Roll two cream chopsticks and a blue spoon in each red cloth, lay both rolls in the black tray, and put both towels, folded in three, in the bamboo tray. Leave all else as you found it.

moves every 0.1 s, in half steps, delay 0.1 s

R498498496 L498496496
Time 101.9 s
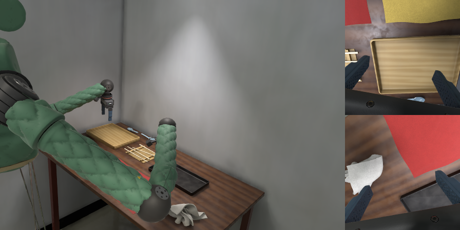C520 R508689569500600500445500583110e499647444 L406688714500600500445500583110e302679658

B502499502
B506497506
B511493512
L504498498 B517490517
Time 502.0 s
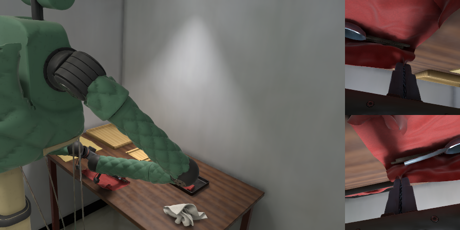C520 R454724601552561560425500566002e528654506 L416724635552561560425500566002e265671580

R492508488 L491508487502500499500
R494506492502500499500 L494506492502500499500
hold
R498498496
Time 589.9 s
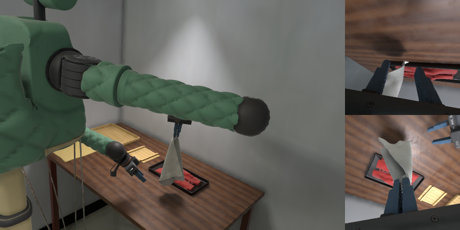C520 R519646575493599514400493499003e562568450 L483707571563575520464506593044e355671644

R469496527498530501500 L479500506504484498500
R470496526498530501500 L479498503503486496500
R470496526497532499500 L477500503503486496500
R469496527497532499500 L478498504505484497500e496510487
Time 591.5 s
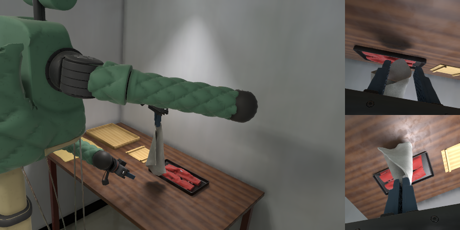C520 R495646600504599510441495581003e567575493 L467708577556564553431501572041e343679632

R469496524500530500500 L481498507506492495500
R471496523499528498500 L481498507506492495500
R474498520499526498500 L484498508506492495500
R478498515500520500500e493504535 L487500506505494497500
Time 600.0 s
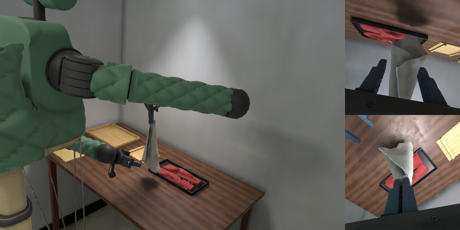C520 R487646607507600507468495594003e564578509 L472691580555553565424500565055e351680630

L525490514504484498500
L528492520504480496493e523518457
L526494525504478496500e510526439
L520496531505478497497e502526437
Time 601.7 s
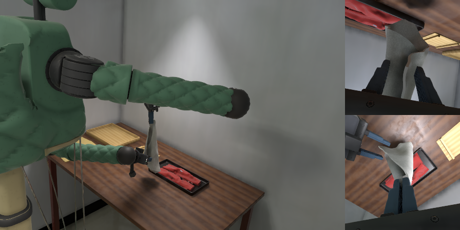C520 R487646607507600507468495594003e564578509 L485691595537547580409500542044e353690606

L496498500
L496498500
L494498501499500498492
hold
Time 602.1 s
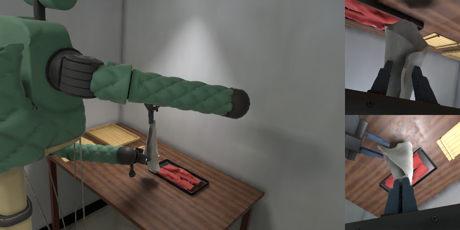C520 R487646607507600507468495594003e564578509 L484692595537547580409500542027e353690606

L496496500500500500492
L496496502
L495498503500500500492
hold
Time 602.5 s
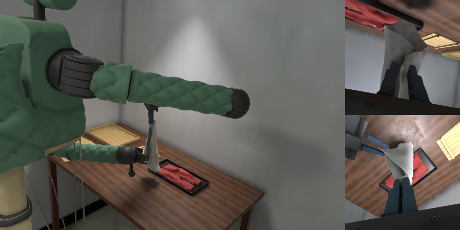C520 R487646607507600507468495594003e564578509 L484691595537547580409500542011e352690606

L496498500500500500496
hold
L497496499500500500497
hold
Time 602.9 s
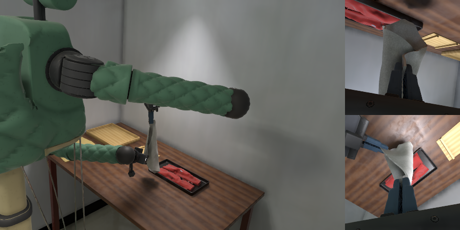C520 R487646607507600507468495594003e564578509 L483691595537547580409500542003e352690606

hold
hold
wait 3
R499498498502494499500 L493496504499506503500
R504498496501486497500 L486492507498510505500
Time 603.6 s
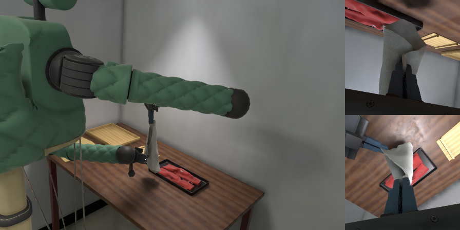C520 R487646607507600507468495594003e564578509 L483691595537547580409500542003e352690606

R507500492498480496500 L481488512496514506500
R507500492498474496500 L479486512495518509500
R509500491500472496500 L478486515495520512500e478486546
R509500491500470496500 L478486515495520512500e479484548
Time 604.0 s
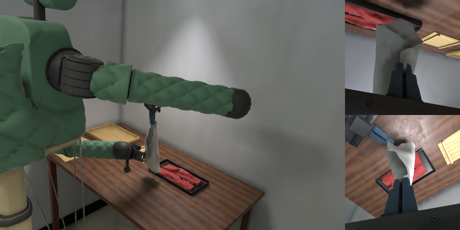C520 R489646606508599508454496589003e565577507 L480690598543551575414496552003e347688612

R511502490498470496500 L478484515495520512500e479482544
R511502490498470496500 L480484514495518512500e480482541
R509502491499470494500 L480484514495518512500e483480542
R509502491499472494500 L480484514495520513500e485480543
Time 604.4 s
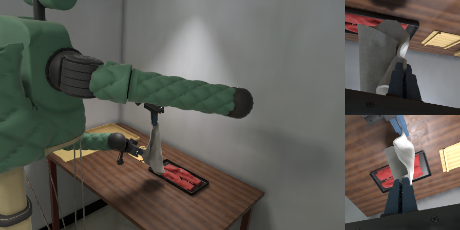C520 R492647604508599509435498576003e566575503 L476687601548558566424491564003e341685621

R510502493499472494500 L481482516498520514500e491480545
R510504493499470494500 L484484517500518518500e499478543
R511504490499470494500 L486484516501518520500e504478540
R513504489501472493500 L486482516503518519500e505476542
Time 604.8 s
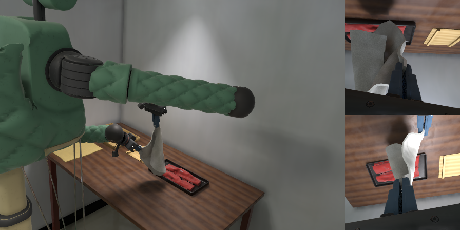C520 R494649602511599511420502560003e566573500 L473684604550565558435484574003e338680630

R511506490500472491500 L486482516503518519500
R509506491498472492500 L486482518503518519500
R510506493498472492500 L487480520501518520500
R510506493499472494500e503490487 L488480521501518520500
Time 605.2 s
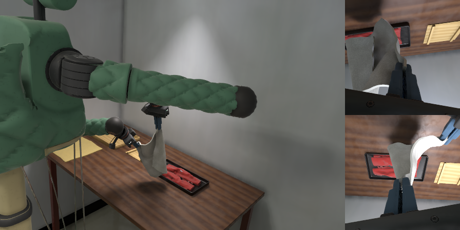C520 R498651600514598513409507541003e567572497 L470680608548571552449474582003e338675639

R509506491501470493500 L490482521503518519500
R509506491500470491500 L490482521503518519500
R509508491498472492500 L491480518501518520500
R509508491499472494500 L493482517501518520500
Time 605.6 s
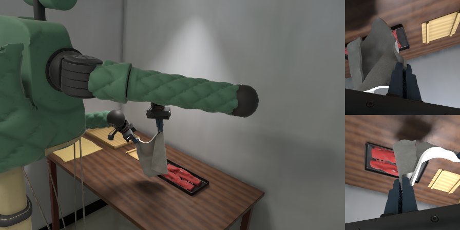C520 R501653598516597516403513520003e567570493 L469677613544577547465466587003e340670647

R508508494499472494500 L491484518503518519500
R508508494500472491500 L492482520503518519500
R506506495497472490500e502490499 L493484517502520517500
R506506495497472490500e501488502 L493484517502522517500
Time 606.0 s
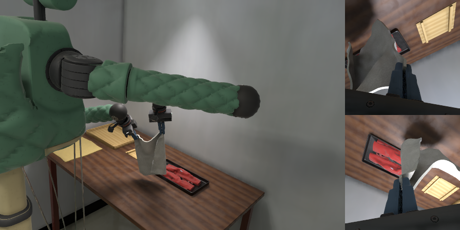C520 R503655597517597519402518499003e567570490 L467673617538582543483461590003e342664654

R504508494495474489500 L493486517504524516500e511464539
R505508493495472489500 L493484517504524516500e511462539
R506506495495474489500 L495484516504524516500
R504506496496474488500 L496486515504524516500
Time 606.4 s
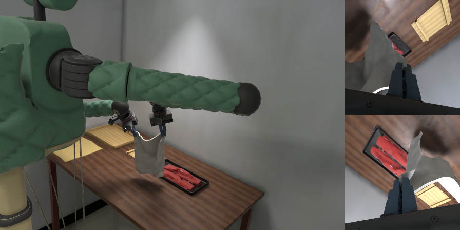C520 R505657595520596520406525478003e567567490 L467671621535586539504458591003e344657662

R504508494496474488500 L496486515504524516500
R504510494495474489500 L495486516504524516500
R504508496495474489500 L495486516502526517500
R503508496495472489500 L497486517502526517500
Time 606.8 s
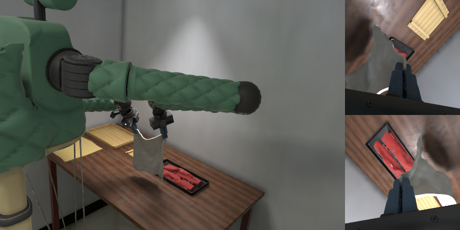C520 R507660594524595521414531459003e567566490 L466668624531588535526457587003e345650668

R503508496496472488500 L496486515503524514500
R502508495496474488500e499490512 L498486514503524514500
R502508495495476489500 L498488514503522514500
R501506497496478491500 L498490514503520514500
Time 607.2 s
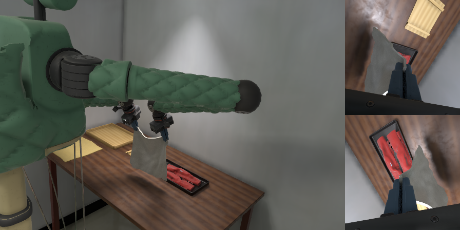C520 R508662594528593523427536442003e567565491 L466666628526591532546459579003e347643674

R501506497496484493500 L498494510503516510500
R499502498497488495500 L498492505501510506500
L496494502502506504500
hold
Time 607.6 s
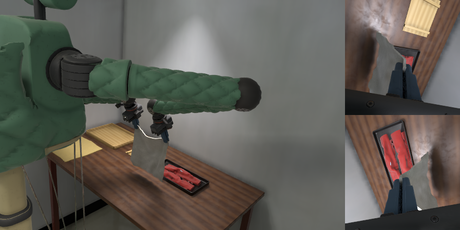C520 R509664593529593524437537432003e567564492 L467664630522593530558463572003e349639677

hold
hold
hold
hold
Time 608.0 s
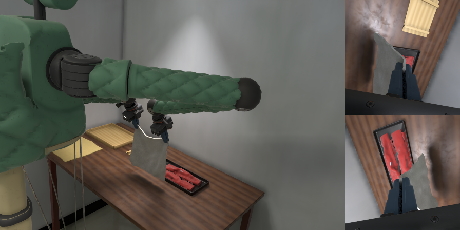C520 R509664593529593524438538431003e567564492 L467664630522593531559462571003e349639677

hold
hold
hold
hold
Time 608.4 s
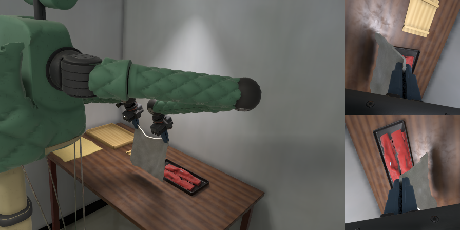C520 R509664593529593524438538431003e567564492 L467664630522593531559462571003e349639677

hold
hold
hold
hold
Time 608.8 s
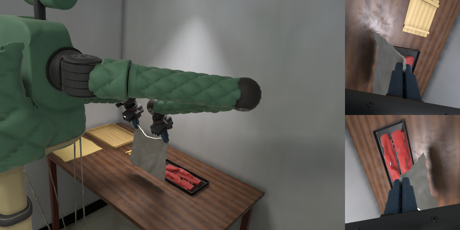C520 R509664593529593524438538431003e567564492 L467664630522593531559462571003e349639677

hold
hold
hold
hold
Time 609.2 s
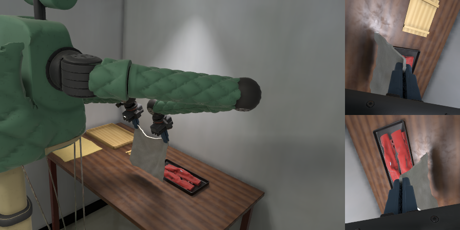C520 R509664593529593524438538431003e567564492 L467664630522593531559462571003e349639677

hold
hold
hold
hold
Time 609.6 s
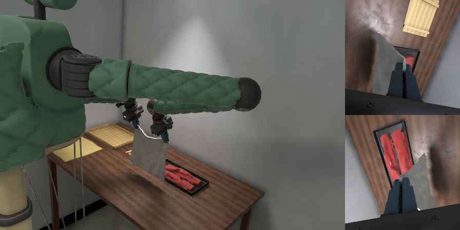C520 R509664593529593524438538431003e567564492 L467664630522593531559462571003e349639677

hold
hold
hold
hold
